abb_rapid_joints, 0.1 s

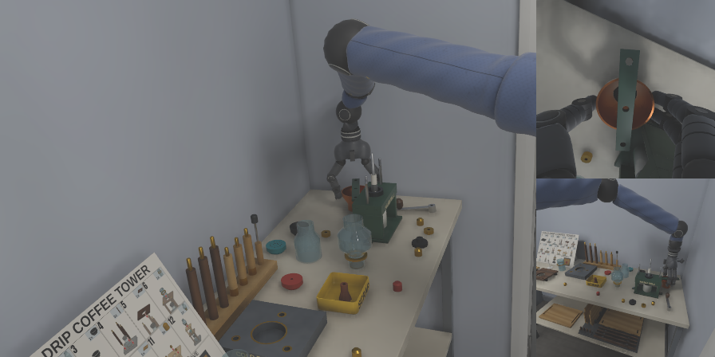R joints 105 44 116 65 60 25 -20, 442 -1061 837, -1 0 -100, -100 7 1, 82, tips 0 -55 176, 15 50 178, -15 50 178. Torso joints 685. Base. Camera 506 687 1620, 11 -92 -37, -99 -6 -13
MoveAbsJ [104.9,44.5,115.9,64.7,59.9,24.6,-19.5], vmax, fine, tool0;
g_MoveTo 82.2;
Set_thumb [0.0,-54.9,176.4];
Set_index [15.2,50.0,178.0];
Set_middle [-15.2,49.7,178.0];
Set_torso [684.8];
Set_base [0.0,0.0,0.0];

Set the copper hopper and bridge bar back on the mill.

MoveAbsJ [105.7,44.3,115.2,64.9,60.3,24.9,-19.5], vmax, fine, tool0;
g_MoveTo 67.2;
Set_thumb [0.0,-46.7,175.8];
Set_index [15.2,43.1,177.8];
Set_middle [-15.2,42.8,177.8];
